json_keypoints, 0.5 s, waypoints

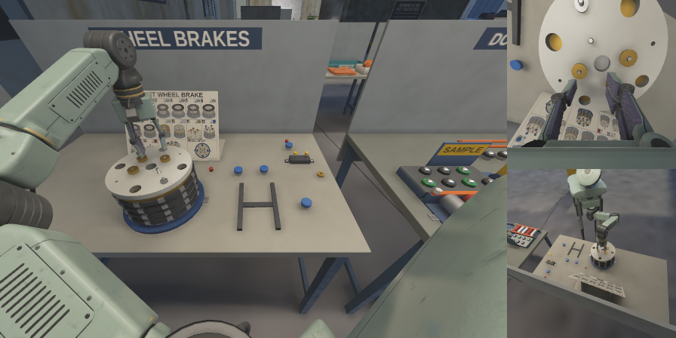R 782 -57 210, 0 0 -100, 21 98 0, 50. Base. Head -34 40. Camera 226 -48 510, 63 -43 -64, -56 -83 0
{"arm": {"points": [782.6, -57.3, 329.7, 775.1, -91.5, 209.7, 789.6, -23.0, 209.7]}, "base": [0.0, 0.0, 0.000], "head": [-0.599, 0.699]}

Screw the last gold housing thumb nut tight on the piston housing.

{"arm": {"points": [708.1, -209.3, 306.9, 720.8, -241.6, 186.8, 694.6, -176.7, 186.9]}, "base": [0.1, 0.1, 0.000], "head": [-0.598, 0.699]}
